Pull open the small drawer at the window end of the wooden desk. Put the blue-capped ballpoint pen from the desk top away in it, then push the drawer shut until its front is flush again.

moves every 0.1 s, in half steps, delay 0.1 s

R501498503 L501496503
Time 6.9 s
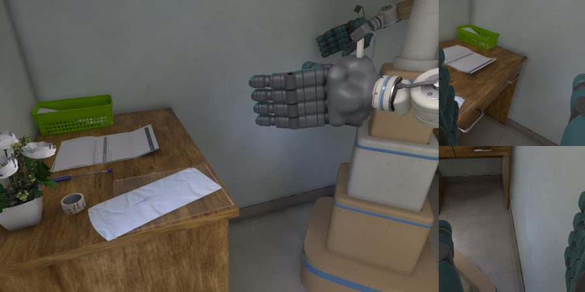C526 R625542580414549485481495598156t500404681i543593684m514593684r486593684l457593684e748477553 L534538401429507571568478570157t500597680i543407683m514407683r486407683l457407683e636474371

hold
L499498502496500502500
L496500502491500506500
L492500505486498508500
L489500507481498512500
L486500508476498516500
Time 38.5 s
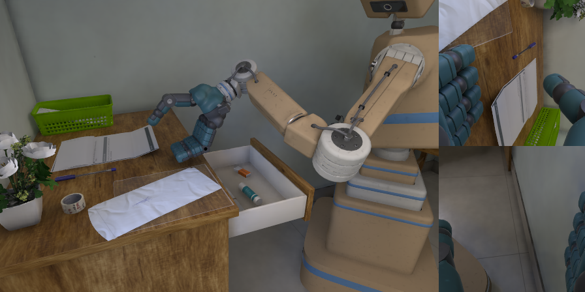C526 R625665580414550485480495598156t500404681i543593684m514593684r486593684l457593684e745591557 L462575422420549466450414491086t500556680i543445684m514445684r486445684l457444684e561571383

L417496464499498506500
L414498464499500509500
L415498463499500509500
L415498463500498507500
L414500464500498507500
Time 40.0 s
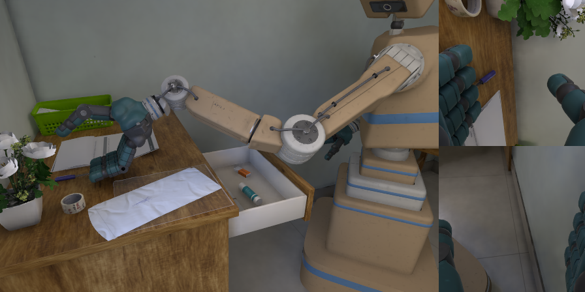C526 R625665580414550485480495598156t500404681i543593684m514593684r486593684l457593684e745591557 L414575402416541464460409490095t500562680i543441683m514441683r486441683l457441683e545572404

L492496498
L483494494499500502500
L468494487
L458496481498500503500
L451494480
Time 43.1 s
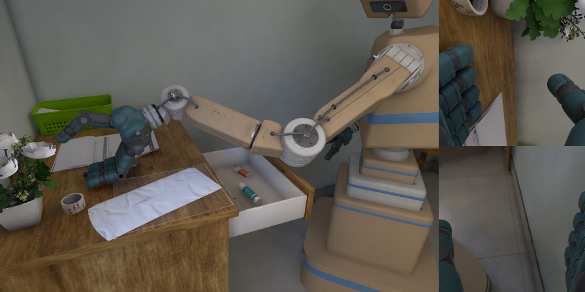C526 R625665580414550485480495598156t500404681i543593684m514593684r486593684l457593684e745591557 L413579401415538464464407489094t500562680i543442684m514442684r486442684l457442684e547575404

L563504524500502496500r500493499l500493499
L571504529
L577504531r500492499
L579504532501500494500l500493499
L579504532
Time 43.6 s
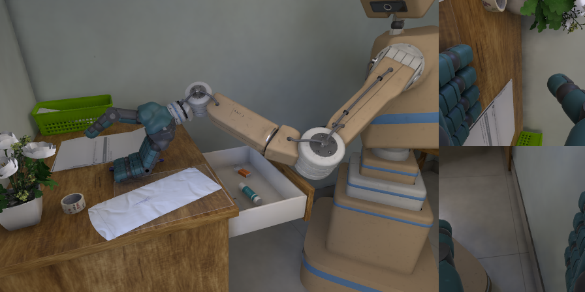C526 R625665580414550485480495598156t500404681i543593684m514593684r486593684l457593684e745591557 L427579407414538465463408490094t500562680i543442683m514442683r486442683l457442683e555578394

L579504532501502494500l500493499
L579504532
L579504532l500493500
L579504532500502493500
L576504530
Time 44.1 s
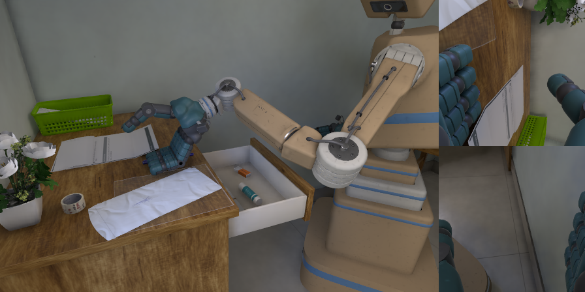C526 R625665580414550485480495598156t500404681i543593684m514593684r486593684l457593684e745591557 L447579416415540466462408489095t500562680i543441683m514441683r486441683l457441683e563577385

L568504527l500492500
L556504523
L543504517r500492500
L530504511
L519504507500502496500
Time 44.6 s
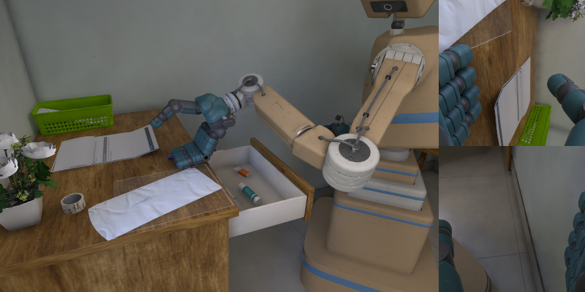C526 R625665580414550485480495598156t500404681i543593684m514593684r486593684l457593684e745591557 L463579422415541467460409490095t500562680i543441683m514441683r486441683l457441683e567577382

hold
L508504502500500496500
L506504501
hold
hold
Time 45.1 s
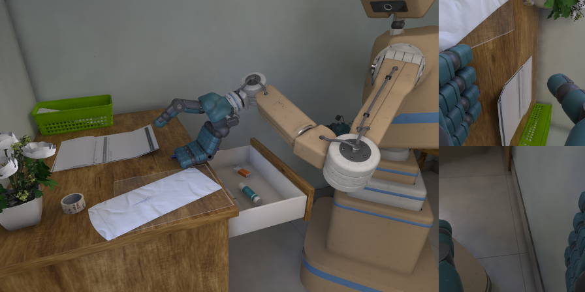C526 R625665580414550485480495598156t500404681i543593684m514593684r486593684l457593684e745591557 L465579423415542467459409489095t500562680i543441684m514441684r486441684l457441684e567577382

R502492501e498496499 L507496500e503500502
R502480501e500488500 L507484500e504492505
R500468500e501478498 L506468501e504486509
R502458501e501470498 L506454501r500498500l500498500e503478511
R502448501e504462500 L504442500r500502500l500502500e503470511
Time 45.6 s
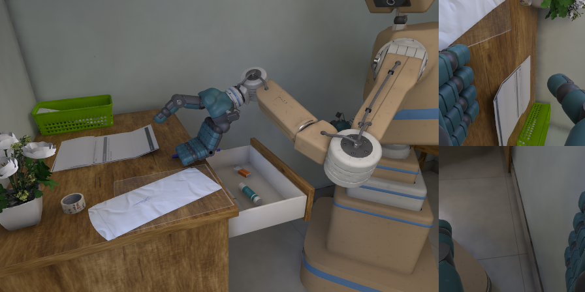C526 R624660580414549485481495598156t500404681i543593684m514593684r486593684l457593684e746588557 L466575424416543467458410489098t500562680i543438684m514438684r486438684l457438684e567574382

R502444501e506460501 L503440499r500503500l500503500e500468512
R502450501e503464499 L502448501500500500500e502474513
R502454501501500503500e501466498 L502452501e503476514
R502456501e500468496 L502454501e504476512
R502458501500500500500e501468498 L502454501e504476512
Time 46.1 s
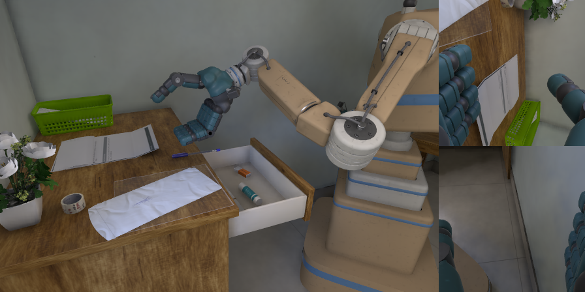C526 R624646580414549485481495598156t500404681i543593684m514593684r486593684l457593684e747577557 L466561423416543467458410489096t500562680i543441684m514441684r486441684l457441684e568565384

R503460499e499468497 L502458501e504476512
R503460499e499468497 L503458502e504476512
R502460501e499468497 L504458500e504476512
R502460501e498468499 L503456499e504474512
R502458501e499466497 L502456501e503472511
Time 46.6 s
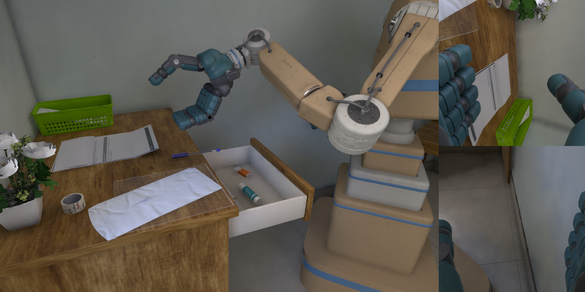C526 R624636580414549485480495598156t500404681i543593684m514593684r486593684l457593684e747568556 L466551424416543467458410489096t500562680i543441684m514441684r486441684l457441684e569557387

R502456501e500464500 L502456501e503470511
R503456499e500464500 L502456501e503470511
R503460499e501466498 L504458500e503472511
R503464499e498470496 L504464500e505474510
R502474501498500499500e494474494 L502474501e509480512
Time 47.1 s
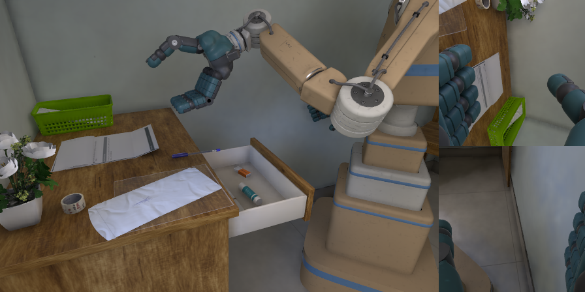C526 R625624580414549485480495598156t500404681i543593684m514593684r486593684l457593684e748558555 L466540424416543467458410489096t500562680i543441684m514441684r486441684l457441684e570548389

R502486501 L502486501
R502496501
hold
hold
hold
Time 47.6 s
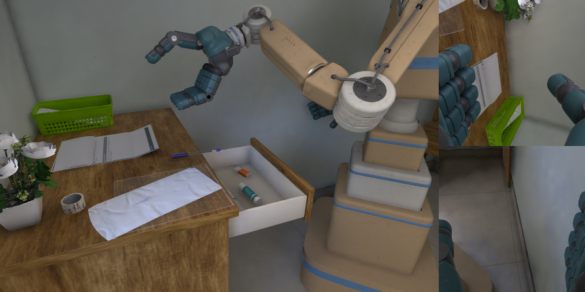C526 R625622580414550485480496598156t500404681i543593684m514593684r486593684l457593684e747555555 L466538424416543467458410489096t500562680i543441684m514441684r486441684l457441684e571545390

L505498503505496499500t500499500i500501500m500501500r500501500l500501500
L509504505513492498500t500493500i500507500m500507500r500507500l500507500
L515512509521486496500t500488500i500512500m500512500r500512500l500512500
L519522511529478494500t500488500i500512500m500512500r500512500l500512500
L522530513538472491500t500488500i500512500m500512500r500512500l500512500
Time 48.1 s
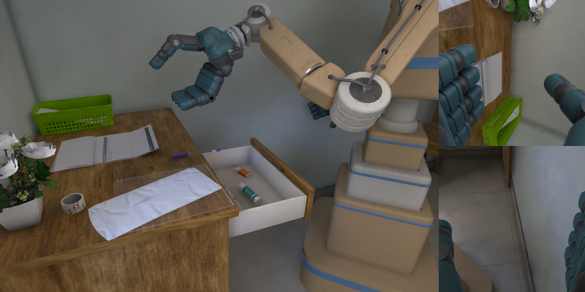C526 R625622580414550485480496598156t500404681i543593684m514593684r486593684l457593684e747555555 L467540424419547466458412479085t500557680i543447684m514447684r486447684l457447684e570546392

L526538516543468491500t500488500i500512500m500512500r500512500l500512500
L527540517546464490500t500488500i500512500m500512500r500512500l500512500
L529542518544464489500t500488500i500512500m500512500r500512500l500512500
L529540518542462488500t500488500i500512500m500512500r500512500l500512500
L528542519542462488500t500488500i500511500m500511500r500511500l500511500
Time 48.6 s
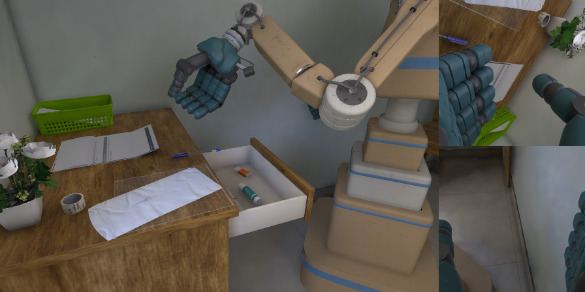C526 R625622580414549485480496598156t500404681i543593684m514593684r486593684l457593684e747555555 L474551429434567466465433435051t500542681i543465684m514465684r486465684l457465684e567548399

L527542521542460488500t500489500i500505500m500505500r500505500l500505500
L530546520541460487500t500494500i500504500m500504500r500504500l500504500
L530546520540458489500t500499500i500501500m500501500r500501500l500501500
L529548522538458488500t500495498i500504499m500504499r500504499l500504499
L530554520537458485500t500497500i500501500m500501500r500501500l500501500
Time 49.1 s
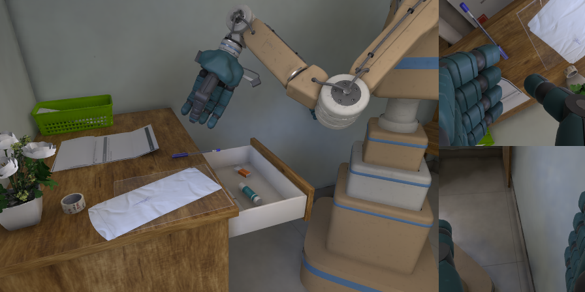C526 R625622580414549485480496598156t500404681i543593684m514593684r486593684l457593684e747555555 L482566435455586476494470405030t500530681i543475684m514475684r486475684l457475684e565549402

L532558517536458487500t500495499i500502500m500502500r500502500l500502500
L530558511531460488500t500499500i500499500m500499500r500499500l500499500
R503498499 L527552509525466490500
L519540507519476493500
L514526504512484496500
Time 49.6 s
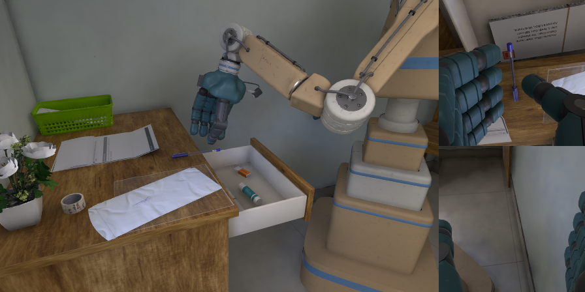C526 R625622580414549485480496598156t500404681i543593684m514593684r486593684l457593684e747555555 L490583439472595488528496404025t500527680i543476683m514476683r486476683l457476683e568552401

L509510501
L504500500503498499500
hold
hold
hold
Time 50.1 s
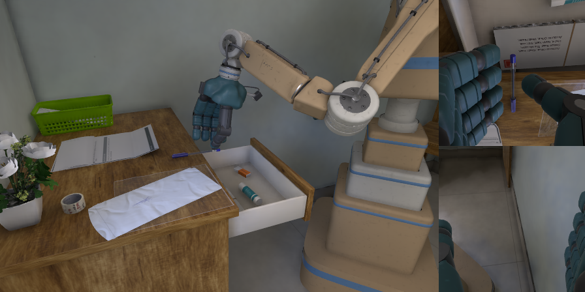C526 R625622580414549485480496598156t500404681i543593684m514593684r486593684l457593684e747555554 L491585439474596491533500405026t500527680i543476683m514476683r486476683l457476683e570552400

hold
L503506499500502500500
L504516498
L504526498
L503528499
L503526499
L503520499
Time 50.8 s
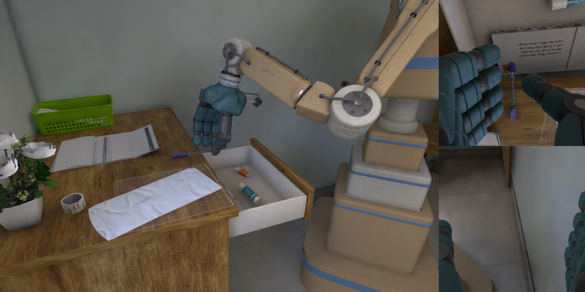C526 R625622580414549485480496598156t500404681i543593684m514593684r486593684l457593684e747555554 L491590439474596491532500405026t500527680i543476683m514476683r486476683l457476683e572555400

hold
L502502501
L502502501
Lt500498500i500502500m500502500r500502500l500502500
Lt500496501i500504501m500504501r500504501l500504501
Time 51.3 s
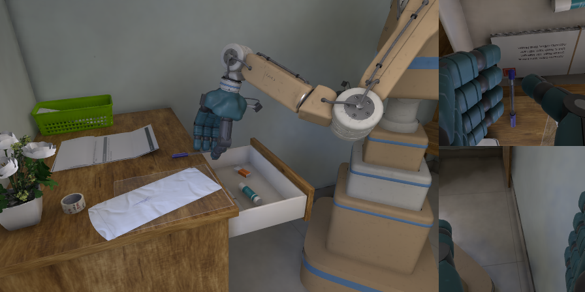C526 R625622580414549485480496598156t500404681i543593684m514593684r486593684l457593684e747555555 L491594439473596491532500405025t500527680i543476683m514476683r486476683l457476683e573556401

hold
Lt500496500i500504500m500504500r500504500l500504500
Lt500495500i500506500m500506500r500506500l500506500
Lt500495500
Lt500495500i500505500m500505500r500505500l500505500
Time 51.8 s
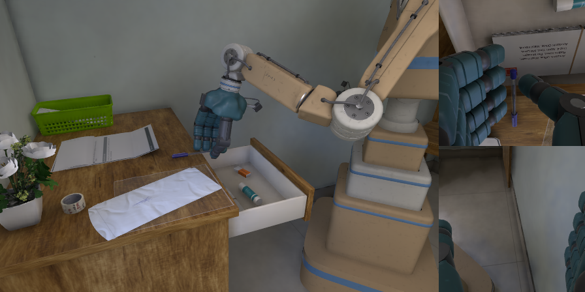C526 R625622580414549485480496598156t500404681i543593684m514593684r486593684l457593684e747555555 L491594439473596492531501405014t500522680i543482684m514482684r486482684l457482684e573556401

Lt500495500i500505500m500505500r500505500l500505500
Lt500495500i500506500m500506500r500506500l500506500
Lt500495500i500505500m500505500r500505500l500505500
L505502496499500497500t500500499i500506500m500501500r500501500l500506500
Lt500496498i500502499m500502499r500502499l500501499
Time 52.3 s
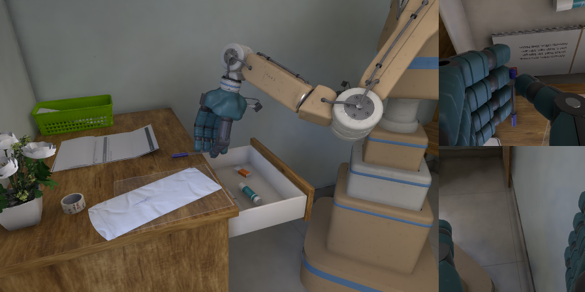C526 R625622580414549485480496598156t500404681i543593684m514593684r486593684l457593684e747555554 L491593439473596492531501405004t500517681i543488684m514488684r486488684l457488684e573556401

Lt500491496i500503498m500503498r500503498l500503498
Lt500486494i500505497m500505497r500505497l500505497
hold
hold
hold
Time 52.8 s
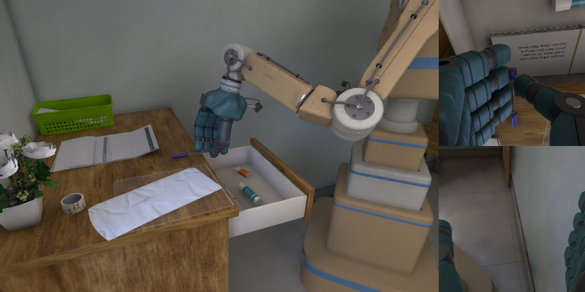C526 R625622580414549485480496598156t500404681i543593684m514593684r486593684l457593684e747555554 L491594439473596492531500405002t500516679i543488683m514488683r486488683l457488683e574556400

L503490499
L503476499m500506498r500506498
L507460500500506500500t500490496m500505498r500505498
L514454499500514500500t500492498i500504499m500504499r500504499l500504499
L526470499500524500500
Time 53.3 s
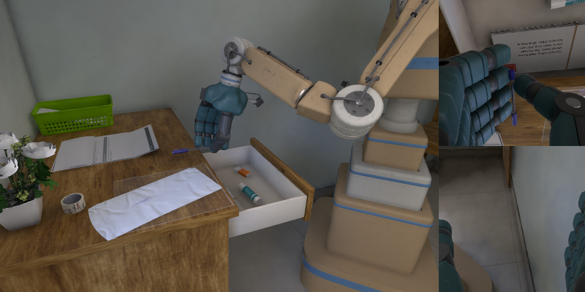C526 R625622580414549485480496598156t500404681i543593684m514593684r486593684l457593684e747555555 L492588439473596492528500404002t500516679i543488683m514488683r486488683l457488683e572554399

L532488498500532500500t500491496
L534498497500536500500t500489496i500505498m500505498r500505498l500505498
L535500500502536501500t500488495i500506498m500506498r500506498l500506498
L535500500502536501500
L534498497500536500500
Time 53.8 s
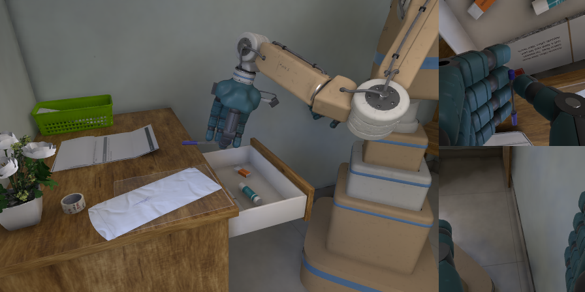C526 R625622580414549485480496598156t500404681i543593684m514593684r486593684l457593684e747555555 L500587439471596501497500400002t500515680i543488684m514488684r486488684l457488684e577549387

L534498497499536502500
L536502498500534500500
L533514499501534498500
L529530499499530497500
L517548499498518496500
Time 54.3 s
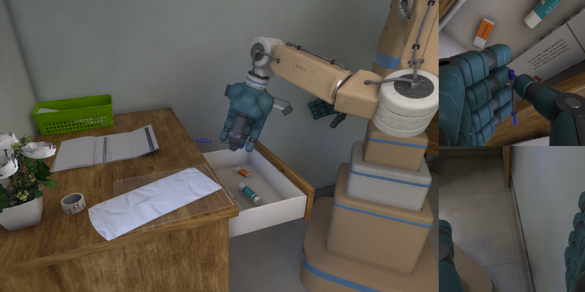C526 R625622580414549485480496598156t500404681i543593684m514593684r486593684l457593684e747555555 L509590438473596510465500406002t500515680i543488684m514488684r486488684l457488684e584542376

L506556501499506495500
L502546501499500495500
L502528501
L504510500498500499500
Lt500493497i500504498m500504498r500504498l500504498
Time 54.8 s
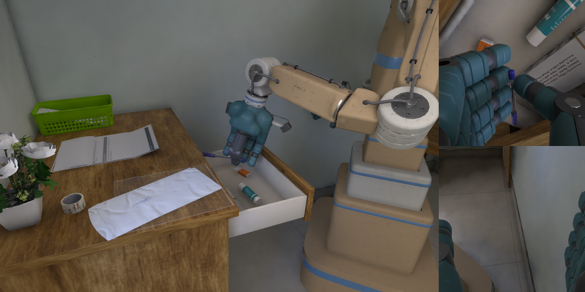C526 R625622580414549485480496598156t500404681i543593684m514593684r486593684l457593684e747555555 L510602438477597510460500408002t500515680i543488684m514488684r486488684l457488684e589551381

L502496501
hold
L502498501
L502510501498500496500
L502524501497500493500
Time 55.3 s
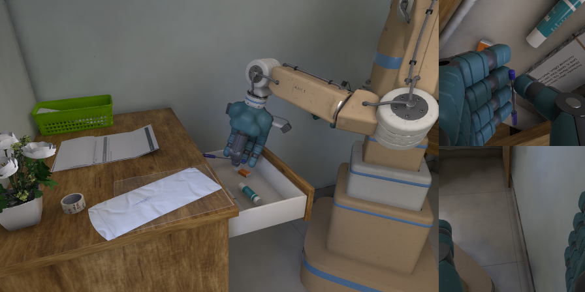C526 R625622580414549485480496598156t500404681i543593684m514593684r486593684l457593684e747555555 L510602438478597509460500408002t500516680i543488683m514488683r486488683l457488683e589552382

L499534502495500490500
L500540500494500487500
L502536501496500488500t500492497
L502530501495500490500
L502524501494500491500
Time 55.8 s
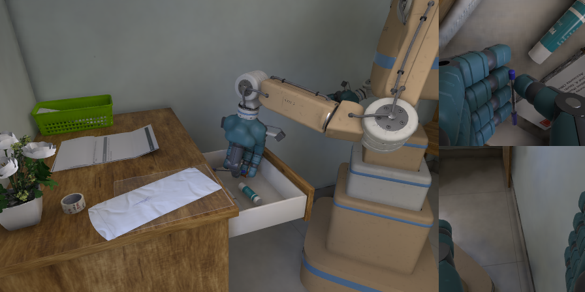C526 R625622580414550485480496598156t500404681i543593684m514593684r486593684l457593684e747555555 L510612438489599505460500409002t500516680i543488683m514488683r486488683l457488683e587559391

L501520503495500492500t500494498i500503499m500503499r500503499l500503499
L500510500t500498500i500501500m500501500r500501500l500501500
L503502499t500501500i500499500m500499500r500499500l500499500
L503498499t500501500
Lt500502499i500498499m500498499r500498499l500498499
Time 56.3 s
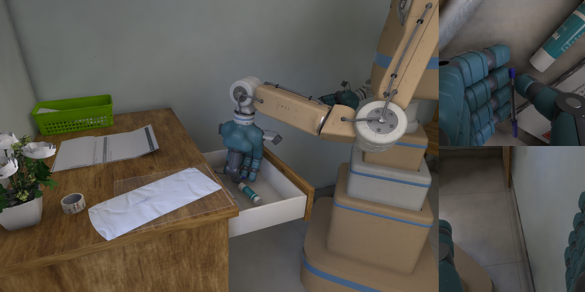C526 R625622580414549485480496598156t500404681i543593684m514593684r486593684l457593684e747555555 L510617438493600503460500408005t500517680i543487684m514487684r486487684l457487684e586562396

Lt500502500i500498500m500498500r500498500l500498500
R502498501 Lt500506500i500493500m500493500r500493500l500493500
Lt500508500i500493500m500492500r500493500l500493500
Lt500505500i500494500m500494500r500494500l500494500
hold
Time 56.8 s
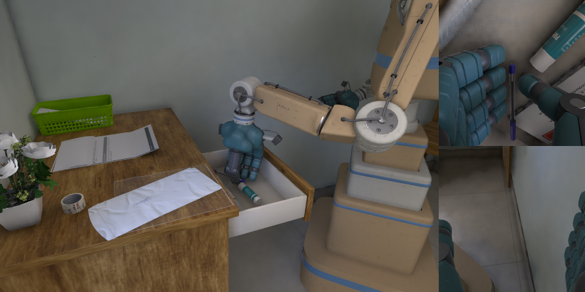C526 R625622580414549485480496598156t500404681i543593684m514593684r486593684l457593684e747555555 L510617438493600503460500408018t500523680i543480684m514480684r486480684l457480684e586562396

hold
hold
L502480501
L502462501502500501500
L502438501504500509500
L504422498508498517500
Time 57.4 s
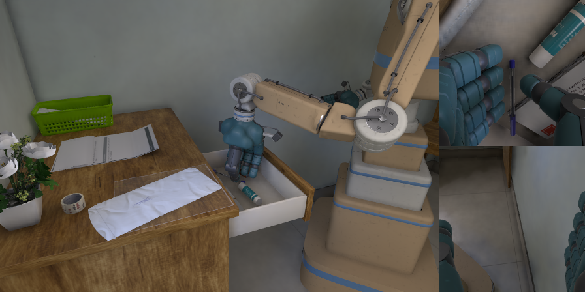C526 R625622580414549485480496598156t500404681i543593684m514593684r486593684l457593684e747555555 L510613438493600503460500409021t500524680i543478684m514478684r486478684l457478684e585561395

L513410498513498522500
L527408505513500522500
L565428516513500510500
L599456525511498497500
L619476528511498490500
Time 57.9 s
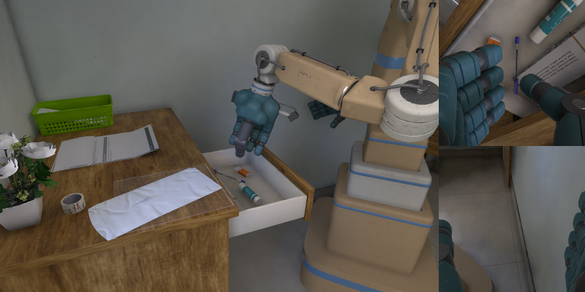C526 R625622580414549485480496598156t500404681i543593684m514593684r486593684l457593684e747555555 L514593439477597511460501408021t500524680i543478684m514478684r486478684l457478684e589542374

L624486526513498487500
L625504522514496488500
L623522516516492489500
L612550500516490493500
L598572482516486500500
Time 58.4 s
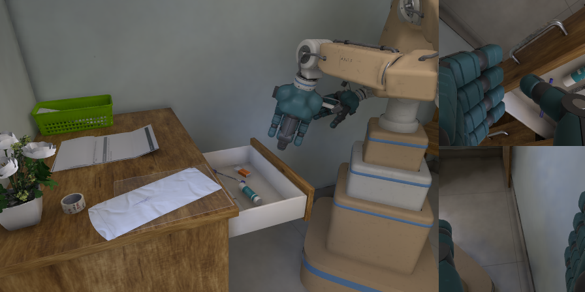C526 R625622580414549485480496598156t500404681i543593684m514593684r486593684l457593684e747555555 L549592446484596522465515407021t500525680i543478684m514478684r486478684l457478684e601526360

L578584463515480514500
L563582447510476525500
L549564439502472532500
L537546436494470536500
L527534437489468538500
